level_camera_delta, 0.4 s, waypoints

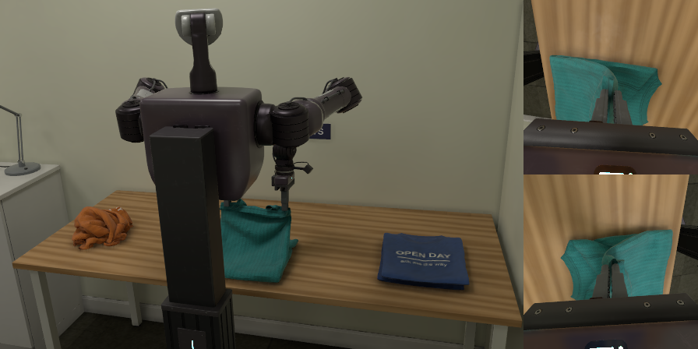R 48 744 1744, -3 99 -11, -27 -12 -96, 3. L -161 744 1805, -3 99 -11, 28 11 95, 8. Base. Camera 938, -2 33 94, 100 5 0

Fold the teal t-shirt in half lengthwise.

R509542531500500500497 L510541532504500499499 B500500500
